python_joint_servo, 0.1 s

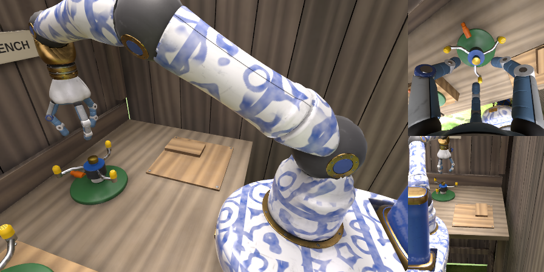R joints -15 54 -46 60 36 79 125, 647 -68 196, 0 0 -100, -86 -50 0, 64, tips 0 -41 146, 35 20 147, -35 20 146. Torso joints 592. Base. Camera 189 354 506, 21 -83 -52, -97 -26 3
arm.servo_j([-0.257, 0.942, -0.806, 1.043, 0.633, 1.383, 2.184])
arm.gripper.move(0.064)
arm.move_thumb(0.000, -0.041, 0.146)
arm.move_index(0.035, 0.020, 0.147)
arm.move_middle(-0.035, 0.020, 0.146)
torso.move(0.592)
base.move(0.000, 0.000, 0.000)

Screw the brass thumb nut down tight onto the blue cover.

arm.servo_j([-0.211, 0.953, -0.802, 0.928, 0.628, 1.468, 2.208])
arm.gripper.move(0.065)
arm.move_thumb(0.000, -0.040, 0.146)
arm.move_index(0.035, 0.021, 0.146)
arm.move_middle(-0.035, 0.021, 0.146)
